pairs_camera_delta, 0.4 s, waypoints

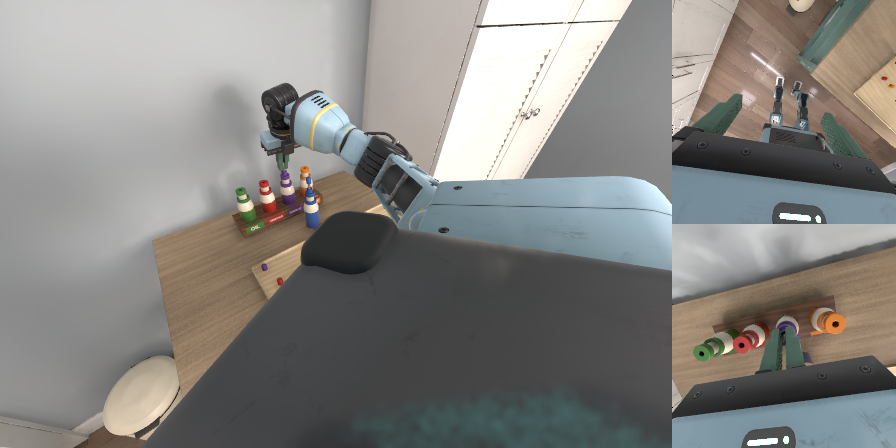R -171 -189 751, -16 56 82, 81 -40 43, 7. L -319 144 60, 0 74 67, 50 -58 65, 110. Base. Head -60 42. Camera 1422, 0 -74 -67

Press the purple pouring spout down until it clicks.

R: position x=+0 y=+21 z=+19 rotation rx=-0.4 ry=+0.4 rz=-0.3 grip=-7 | L: position x=+0 y=+0 z=+1 rotation rx=-0.1 ry=+0.0 rz=+0.0 | base forward=+0 left=+0 turn_left=+0.0
